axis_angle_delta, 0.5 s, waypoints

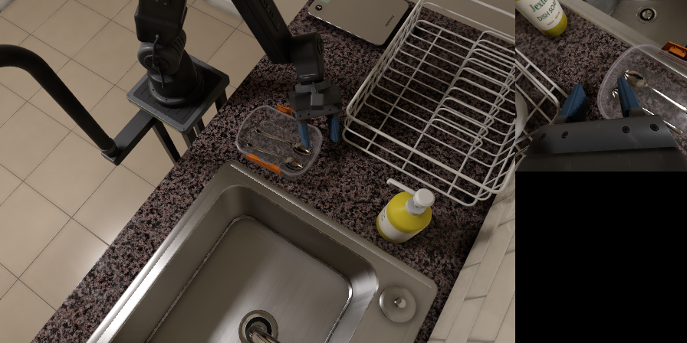R 378 34 60, 54 -51 -67, -69 -72 0, 50. Camera 509 -342 788, -25 30 -92, 83 56 -4

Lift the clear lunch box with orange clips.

rotation: 0.04 0.04 1.00 0.3; gripper: 0.8
